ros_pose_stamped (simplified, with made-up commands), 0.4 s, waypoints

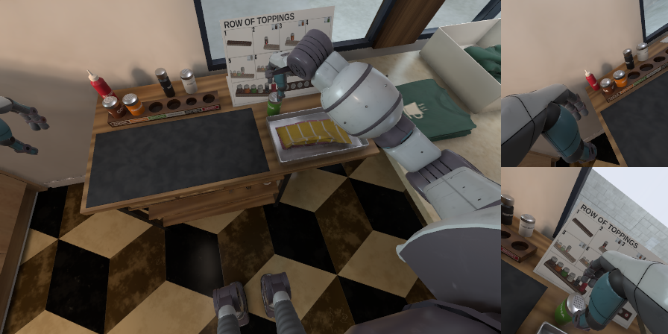R 725 -231 892, 9 -1 -100, 100 0 9, 64, tips 21 16 153, 33 100 154, 9 100 154. L 623 507 955, 1 0 -100, -100 -1 -1, 63, tips 21 -17 154, 34 -99 155, 9 -100 154. Base. Camera 177 -13 1421, 43 -9 -90, -21 -98 0
right_pose: {position: {x: 0.7254, y: -0.2306, z: 0.8918}, orientation: {x: 0.706, y: 0.707, z: 0.027, w: 0.033}}
right_gripper: {position: 0.0639}
right_thumb: {thumb_x: 0.0213, thumb_y: 0.0157, thumb_z: 0.1534}
right_index: {index_x: 0.0333, index_y: 0.1000, index_z: 0.1543}
right_middle: {middle_x: 0.0092, middle_y: 0.0999, middle_z: 0.1543}
left_pose: {position: {x: 0.6231, y: 0.5068, z: 0.9547}, orientation: {x: -0.710, y: 0.704, z: -0.004, w: 0.002}}
left_gripper: {position: 0.0627}
left_thumb: {thumb_x: 0.0213, thumb_y: -0.0166, thumb_z: 0.1536}
left_index: {index_x: 0.0340, index_y: -0.0993, index_z: 0.1548}
left_middle: {middle_x: 0.0094, middle_y: -0.0999, middle_z: 0.1544}
base: {forward: 0.0000, left: 0.0000, turn_left: 0.000}

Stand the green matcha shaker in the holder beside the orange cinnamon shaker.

right_pose: {position: {x: 0.7253, y: -0.2315, z: 0.8758}, orientation: {x: 0.706, y: 0.707, z: 0.027, w: 0.033}}
right_gripper: {position: 0.0641}
right_thumb: {thumb_x: 0.0214, thumb_y: 0.0160, thumb_z: 0.1534}
right_index: {index_x: 0.0332, index_y: 0.1002, index_z: 0.1543}
left_pose: {position: {x: 0.6234, y: 0.5073, z: 0.9546}, orientation: {x: -0.710, y: 0.704, z: -0.003, w: 0.002}}
left_gripper: {position: 0.0626}
left_thumb: {thumb_x: 0.0212, thumb_y: -0.0160, thumb_z: 0.1536}
left_index: {index_x: 0.0340, index_y: -0.0997, index_z: 0.1548}
left_middle: {middle_x: 0.0094, middle_y: -0.1004, middle_z: 0.1545}
